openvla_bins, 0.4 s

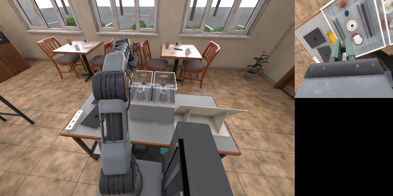R -96 -202 744, 16 39 91, 92 27 -28, 13. Base. Head -83 43. Camera 1529, 0 -73 -68

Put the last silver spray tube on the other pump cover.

164 152 179 124 134 135 0 128 128 128 128 128
